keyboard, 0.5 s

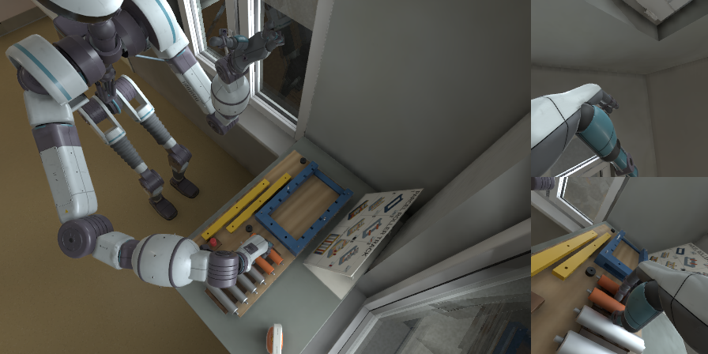R -9 1088 292, 10 99 -2, 71 -5 70, 20, tips 21 40 153, 30 80 154, 6 80 154. L -42 487 659, -27 -73 -63, -95 30 5, 119, tips 21 14 152, 30 -130 154, 6 -130 154. Base. Camera 1937, 2 87 49, 100 -2 0

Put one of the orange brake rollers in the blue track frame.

R> a3 s4 z3 thumb 0 -3 0 index 0 2 1 middle 1 2 1
